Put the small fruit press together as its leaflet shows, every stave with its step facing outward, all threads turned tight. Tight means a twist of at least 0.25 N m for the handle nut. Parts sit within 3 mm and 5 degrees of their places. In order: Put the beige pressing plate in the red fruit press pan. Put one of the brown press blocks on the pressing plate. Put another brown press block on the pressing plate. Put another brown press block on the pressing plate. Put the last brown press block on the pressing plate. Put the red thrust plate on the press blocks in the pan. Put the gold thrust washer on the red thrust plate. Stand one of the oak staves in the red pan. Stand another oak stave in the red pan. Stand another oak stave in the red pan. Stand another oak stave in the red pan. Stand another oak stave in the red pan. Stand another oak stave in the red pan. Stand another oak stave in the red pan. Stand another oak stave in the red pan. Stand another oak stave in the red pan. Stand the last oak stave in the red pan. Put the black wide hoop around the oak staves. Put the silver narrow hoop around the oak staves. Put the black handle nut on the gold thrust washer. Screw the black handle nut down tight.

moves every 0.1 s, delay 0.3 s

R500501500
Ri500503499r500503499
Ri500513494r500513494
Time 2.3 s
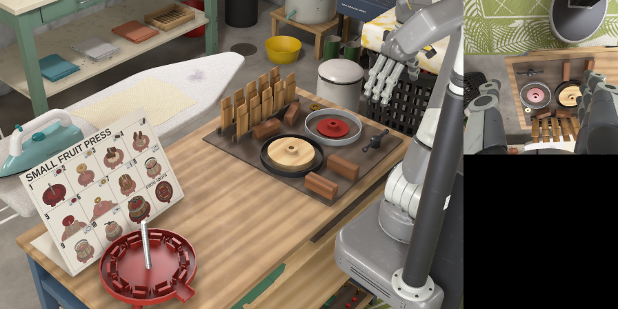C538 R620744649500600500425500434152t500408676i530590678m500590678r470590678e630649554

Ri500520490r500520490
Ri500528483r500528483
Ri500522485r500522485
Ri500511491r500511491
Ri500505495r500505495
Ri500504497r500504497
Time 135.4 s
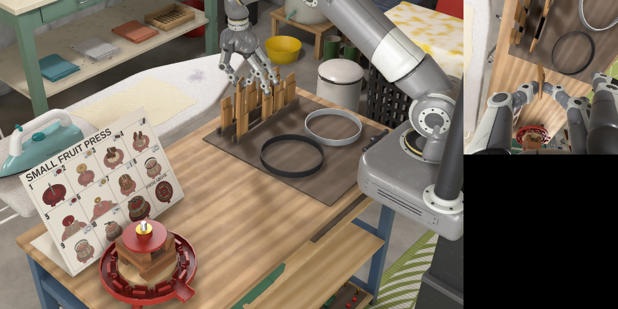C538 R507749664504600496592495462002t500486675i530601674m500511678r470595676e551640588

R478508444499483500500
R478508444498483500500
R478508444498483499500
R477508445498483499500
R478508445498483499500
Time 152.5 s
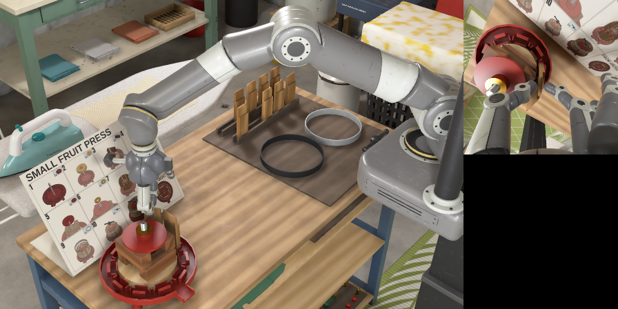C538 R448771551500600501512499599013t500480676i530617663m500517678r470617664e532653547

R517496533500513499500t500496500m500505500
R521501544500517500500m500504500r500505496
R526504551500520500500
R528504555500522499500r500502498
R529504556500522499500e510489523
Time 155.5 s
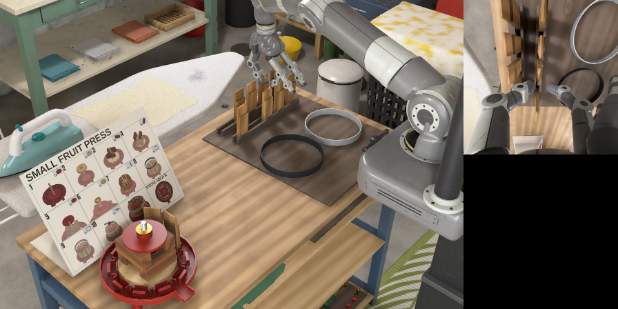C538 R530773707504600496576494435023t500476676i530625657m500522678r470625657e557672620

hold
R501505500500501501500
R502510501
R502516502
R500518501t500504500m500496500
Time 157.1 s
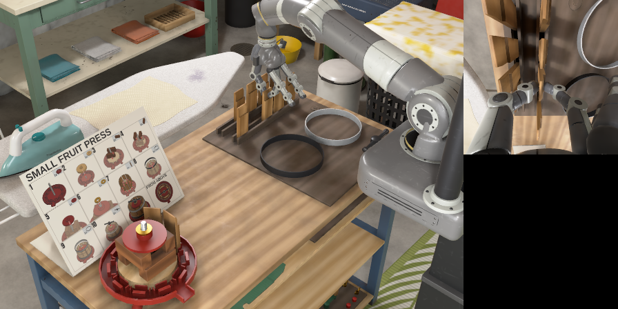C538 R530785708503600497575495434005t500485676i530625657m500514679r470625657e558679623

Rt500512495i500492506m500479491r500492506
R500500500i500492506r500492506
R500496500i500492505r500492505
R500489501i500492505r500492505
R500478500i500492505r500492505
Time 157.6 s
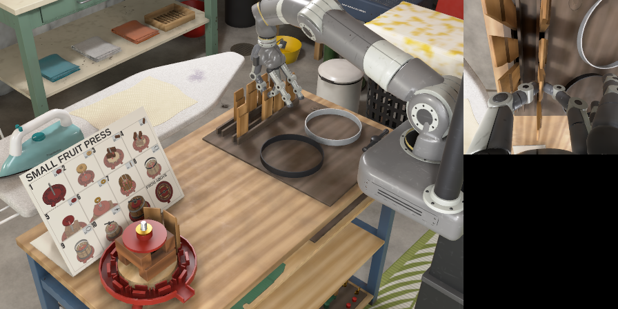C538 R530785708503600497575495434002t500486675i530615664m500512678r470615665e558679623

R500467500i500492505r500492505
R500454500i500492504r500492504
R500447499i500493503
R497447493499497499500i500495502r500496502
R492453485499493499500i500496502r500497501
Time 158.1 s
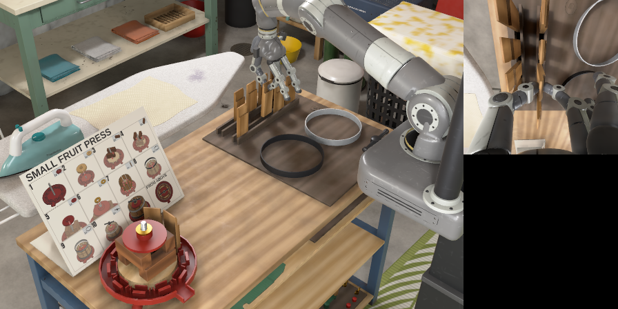C538 R530777708503600497575496434002t500486676i530605671m500512678r470604672e558673622

R484466474499487500500
R477478464499482500500
R472492455498478499500
R469501449498475499500
R467505447498473500500
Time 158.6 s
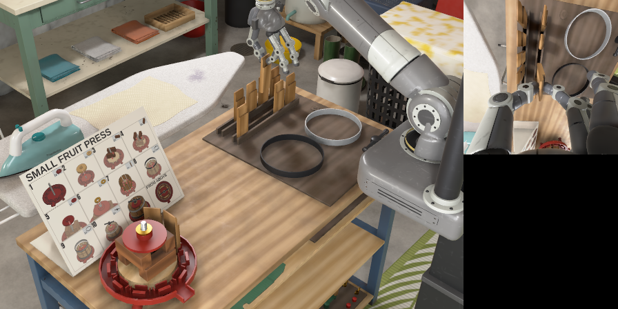C538 R527749702503600497582496443002t500486676i530595676m500512678r470595676e558657614

R468504447499473500500
R469505447499474499500
R468506447498474499500
R467506447498474499500
R467505447499474499500e495492479
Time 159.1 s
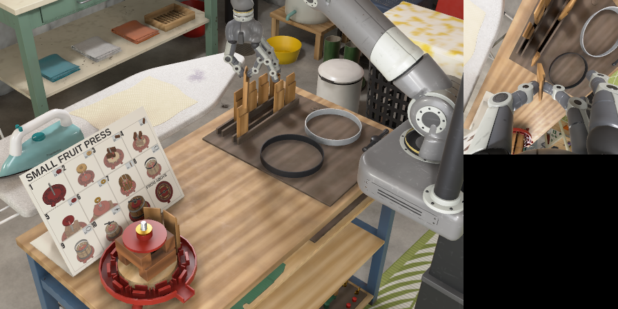C538 R511748677505600497598495482002t500486676i530594676m500512678r470595676e553644596

R468504447499473499500
R469505447498474499500
R468506447498474499500
R467506447499474500500
R467505447499474500500
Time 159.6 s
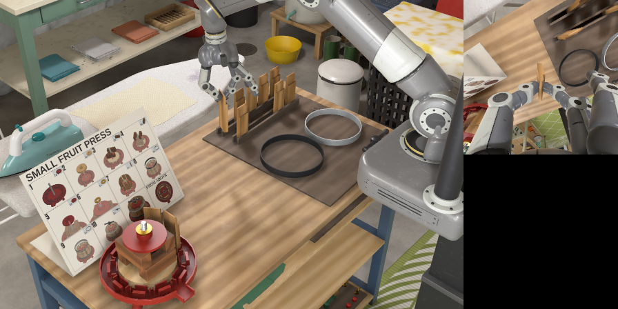C538 R491750645508600499592493538002t500486676i530594676m500512678r470595676e549639583

R468504447499474499500
R468505447499474499500
R468506447500473499500
R468506447500473499500
R469506447500474499500
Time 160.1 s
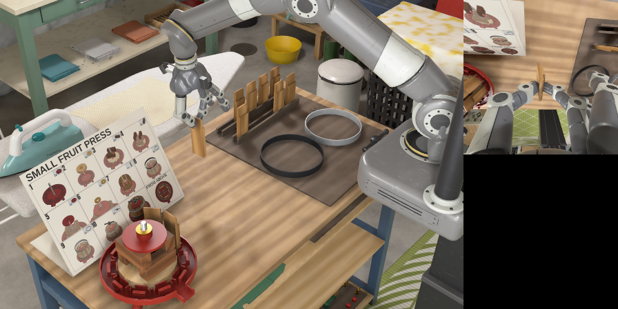C538 R474752619509600501566493575002t500486676i530594676m500512678r470595676e543641572

R469506447500474500500
R468505448500474500500
R468505447500474499500
R468506447500474499500
R469506449500475499500
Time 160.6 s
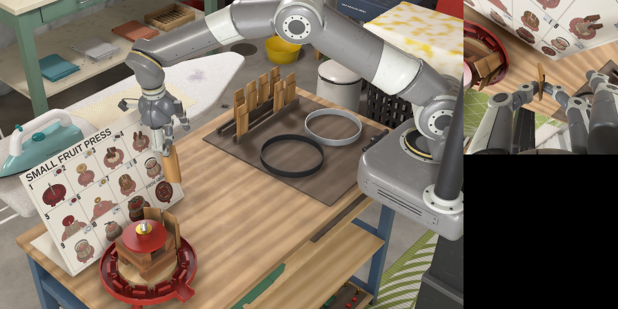C538 R454755587510599506514492599002t500486676i530594677m500512678r470595676e536648560

R472505452500476500500
R477507460500480500500
R482509469500485500500
R488518482500491500500
R494524492500496501500
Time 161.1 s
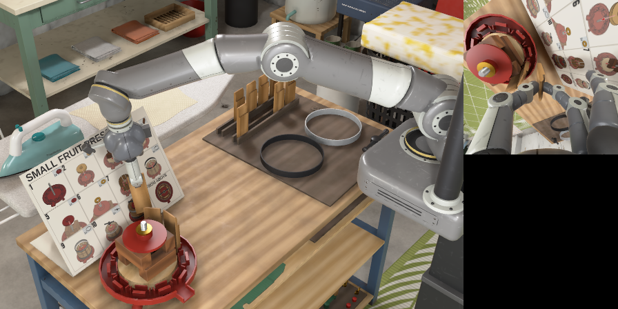C538 R436758558508599511466492594002t500486676i530594677m500512678r470595676e527665548

R499522498
R500514500
R500507500
R500503500500499500500
hold
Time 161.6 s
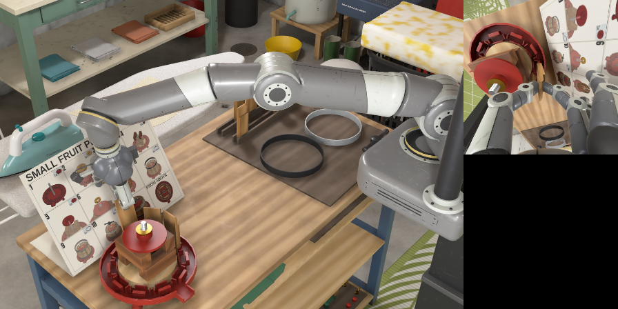C538 R431767549506599513451492587002t500486676i530594677m500512678r470595676e523678544

hold
R502501499
R504503497500500499500
R504504495
R503505496
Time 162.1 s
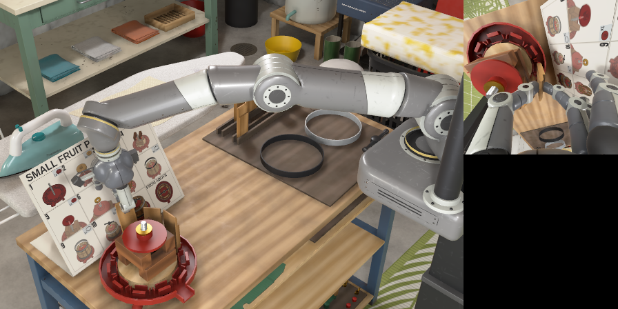C538 R430769549506599513450492586002t500486676i530594677m500512678r470595676e523679544

R502506498
R501506499
R499504499500500499500
R498502498
R498502499500500501500
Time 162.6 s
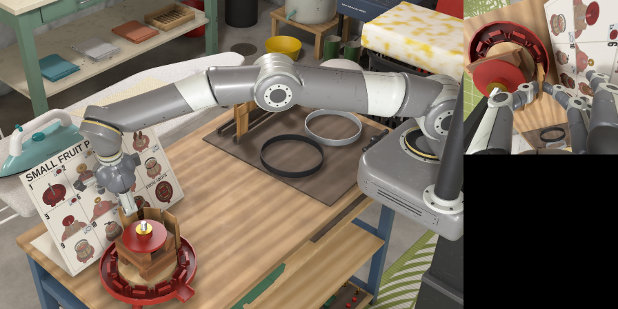C538 R432770547507599513450492586002t500486676i530594677m500512678r470595676e523678543

R499501500499500502500
R502501501498500503500
R503504502498500503500
R504505503498500504500
R506507504498500504500
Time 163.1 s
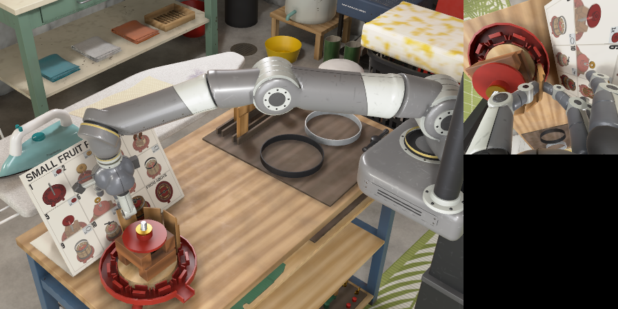C538 R431772547506599513450492586002t500486676i530594677m500512678r470595676e523680543

R507507504498500504500
R506507503498500504500
R504504502
hold
hold
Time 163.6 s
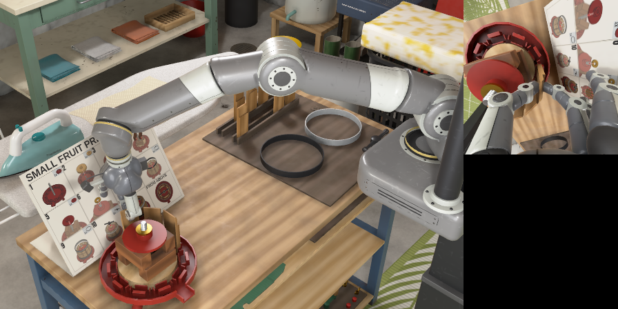C538 R434775548499600509451492587002t500486676i530594677m500512678r470595676e525669545

R500501500
Rt500509496m500484493
R500500500t500503499m500495498
R500499500t500499500m500501500
Rt500498500m500502500
Rt500497500m500503500
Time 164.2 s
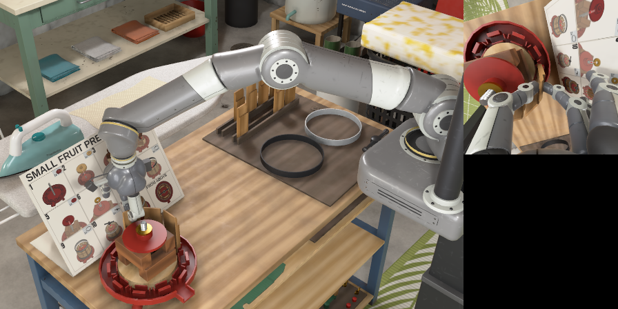C538 R435776548497600508451492587002t500486676i530594677m500512678r470595676e526666546

Rt500496500m500503500
Rt500496500i500515492m500504500r500514493
Ri500517491r500517491
R500500500i500517490r500517490
R501496500i500516489r500516489
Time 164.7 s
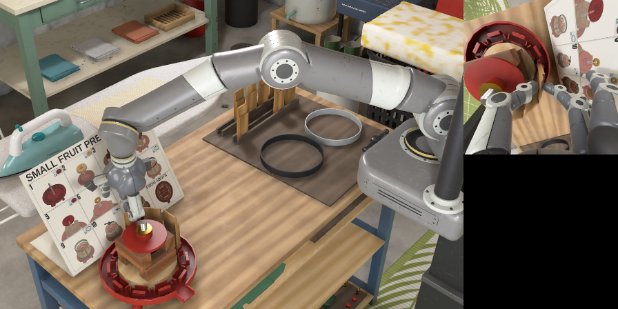C538 R435775548497600508451492587008t500483676i530594677m500515678r470595676e526666546

R501490500i500514490r500513490
R501481501i500510492r500509492
R502475502500502500500r500505496
R505478509500506500500i500502498
R509486518500510500500t500496500i500504497m500503500
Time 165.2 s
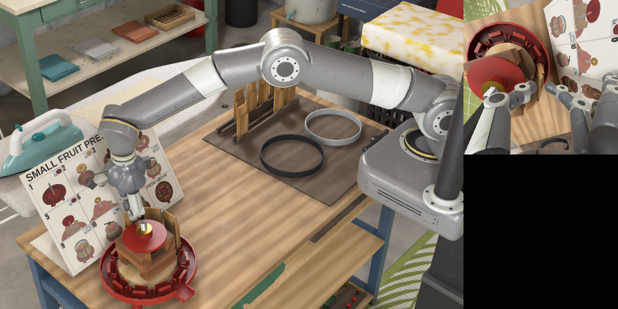C538 R435773548497600508451491587015t500480676i530620661m500518679r470620661e527664546

R515495529500516500500m500504500
R520501539500523500500i500502498
R525504546501528500500t500498500
R527504552501530500500r500501499e509485517
R528503554501531500500e508487519
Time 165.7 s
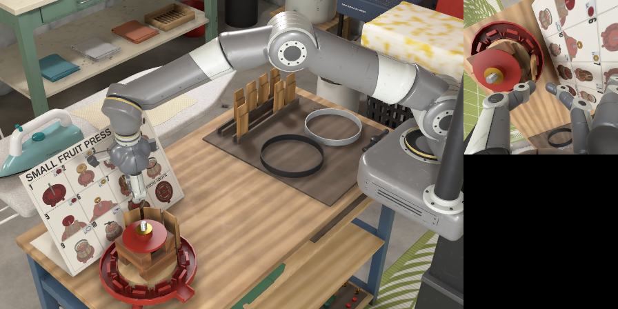C538 R438763554498600509462491592018t500479676i530623658m500520679r470624657e531655549

R529504554501532499500
R528504553501532499500
R528504553502531499500
R528504554502531499500r500502498
R528504554501531499500
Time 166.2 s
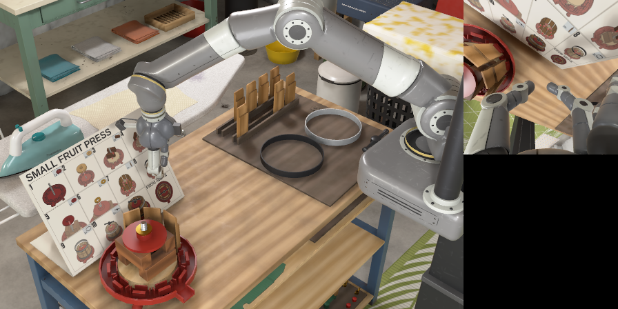C538 R454765584503599510523490597023t500476676i530625657m500522679r470623658e536648557

R529504554501531499500
R528504554501531499500
R528504553501531499500
R528505554501532499500
R528505554501532499500
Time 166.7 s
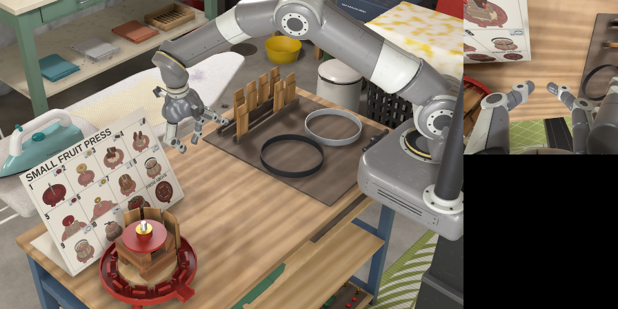C538 R469767610510599508570488570023t500476676i530625657m500522679r470623659e537647567

R528504554501531499500
R529504554501531498500
R529504554500531499500
R528505554500531499500
R528504554500531499500
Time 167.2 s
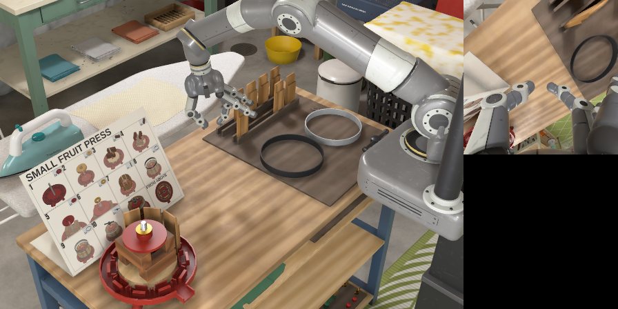C538 R487769643515599501598485510023t500476676i530625657m500522679r470623659e538653581

R526504549500529499500
R524505543500525499500
R518508533500519500500
R512512523500513500500
R506513512501507500500
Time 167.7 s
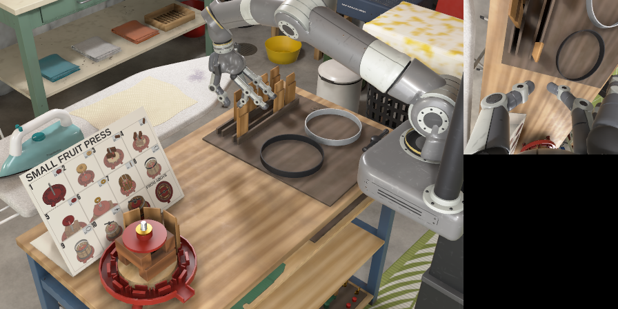C538 R501770669515598492589483457023t500476676i530625657m500522679r470623659e542667601

R502512504
R500507500
R500503500
hold
hold
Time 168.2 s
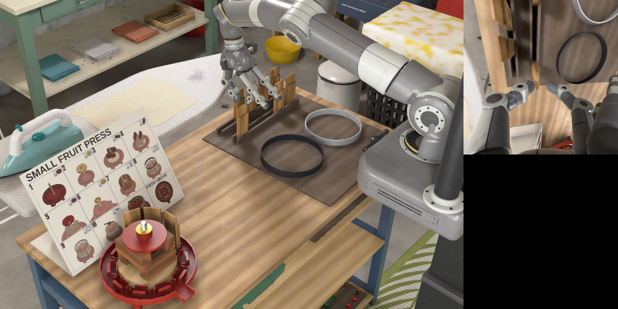C538 R509775683514598488574482435023t500476676i530625657m500522679r470623659e545676610

hold
R500505500
R500510501
R500515501
R499517500t500505500m500495500r500502498
R500515500m500494500
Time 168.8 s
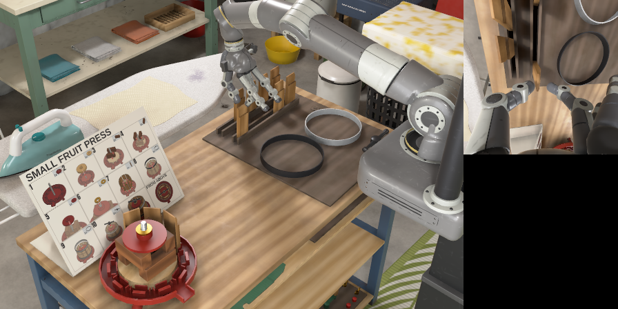C538 R509777683513598488574482435023t500476676i530625657m500522679r470623659e545676610

R500511500t500505500m500494500
R500506500t500505500m500494500
Rt500505500m500494500
Rt500505500m500494500
Rt500505500m500493499
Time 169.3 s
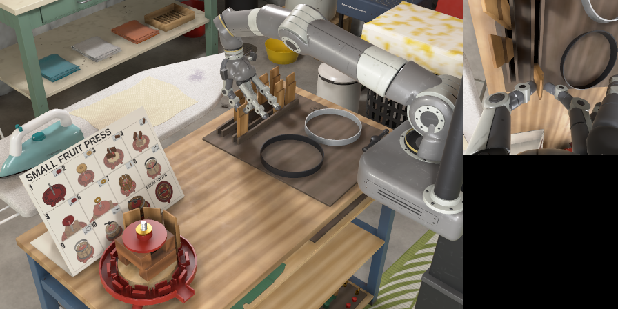C538 R508784683514598488574482435013t500481676i530625657m500517679r470622659e545681611

Rt500503499m500495498
Rt500507497i500495504m500487494r500499500
Rt500512494i500493506m500480490r500496504
Rt500513494i500493506m500479490r500493506
Rt500514494i500492506m500478490r500493505
Ri500492506r500493505
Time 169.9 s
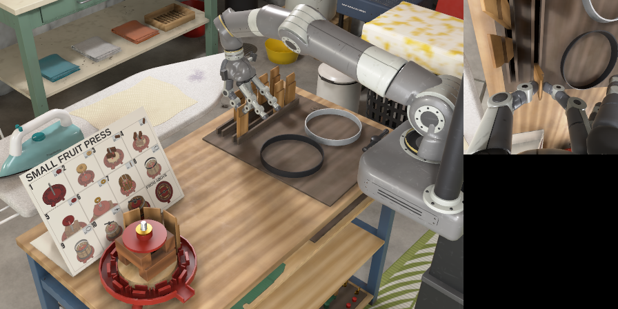C538 R508784683513598488574482435004t500485676i530624658m500512679r470621660e545681611

R500500500i500492506r500493505
R500496500i500492505m500479490r500493505
R500489500i500492505
R500477500i500493504r500498501
R500466499i500492504r500501499
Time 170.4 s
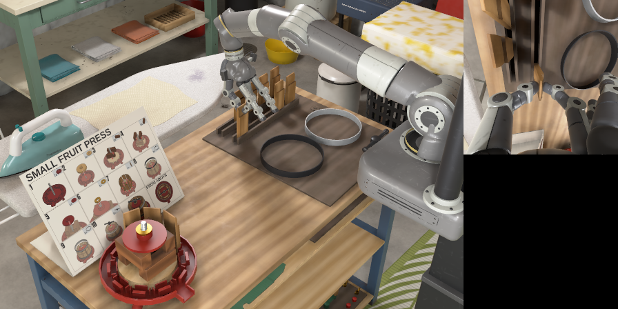C538 R508784683513598488574482435002t500486676i530612667m500511678r470611668e545681611

R499459497500498500500
R497457493499495500500i500495503r500498501
R490465482499489500500i500495502r500496502e500473486
R482477470499481500500e496473478
R475486458499472500500r500496502
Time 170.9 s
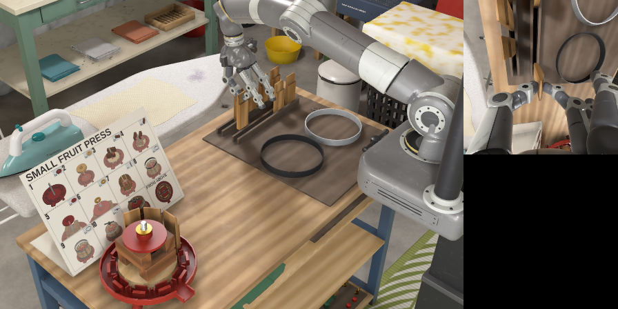C538 R508770682513599489575483436002t500486676i530600674m500511678r470607671e545672608

R471490449499467500500r500496502
R470492445499465500500
R469492445499464500500r500496502
R469492445499464500500
R469492445499464499500
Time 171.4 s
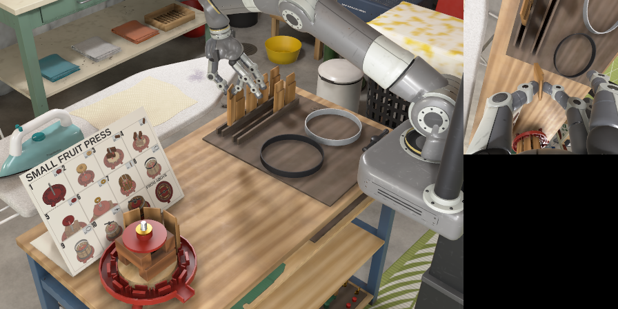C538 R499757667515599493593483466002t500486676i530595676m500511678r470602673e543656594

R469492445498464499500
R469492445498464500500
R470493446498464500500
R470492445499465499500
R469492445499465499500
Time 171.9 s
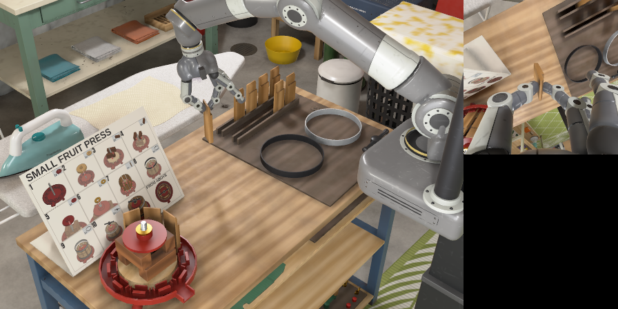C538 R479752634517598504590483541002t500486676i530595676m500511678r470598675e540647576

R469492445498464499500
R470492446499464499500
R470492446499464500500
R470492445499464500500
R470493445499465499500
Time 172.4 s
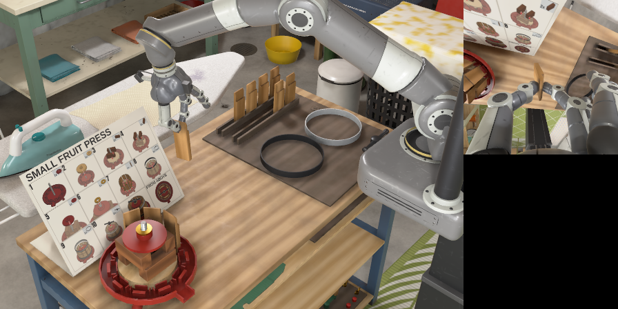C538 R462747604513598512541484590002t500486676i530595676m500511678r470598675e539643562

R470493445499465499500
R470493446500464499500
R470492446500464499500
R470493447500464499500
R471496449500465500500
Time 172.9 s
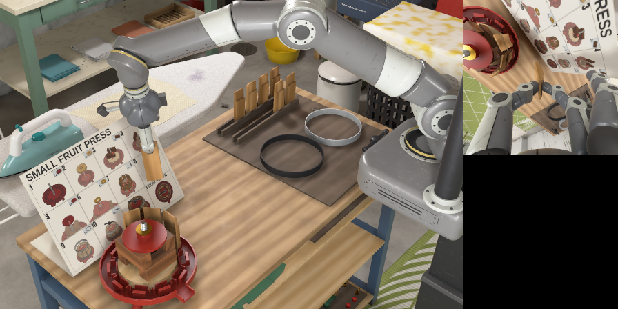C538 R446742577505599516480485597002t500486676i530595676m500511678r470598675e536647552

R473501452500468500500
R479512461500474500500
R484527472500481500500
R490542485500489500500
R495551493500495501500
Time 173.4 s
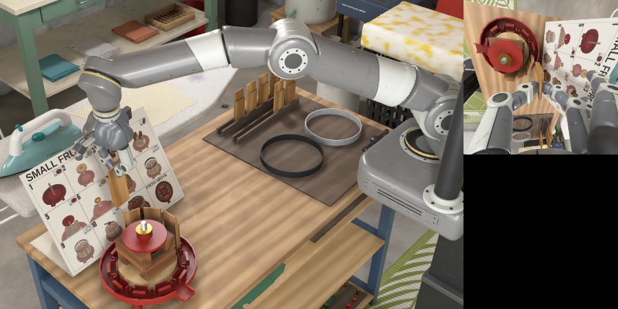C538 R427739545495598517419486558002t500486676i530595676m500511678r470598675e529660542

R499548499
R500540501r500498500
R501528502
R500517501
R500508500r500499501
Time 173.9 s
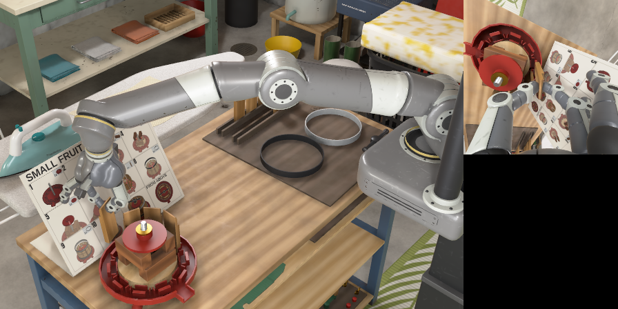C538 R422758536492598516409486540002t500486676i530595676m500511678r470598675e524674538

hold
hold
hold
R503501501501500499500
R505502500501500498500
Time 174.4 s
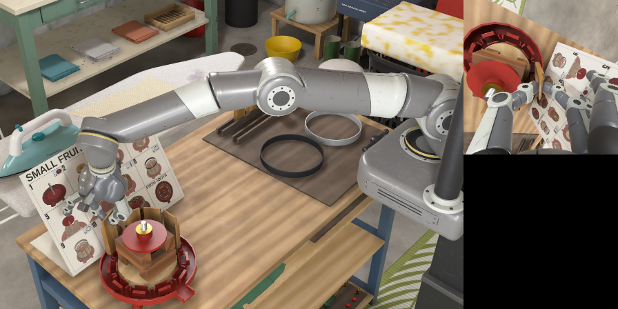C538 R422769536491598516410485540002t500486676i530595676m500511678r470596676e524678538

R505504500501500498500
R505506500
R503506500501500499500
R501505500
R500504499
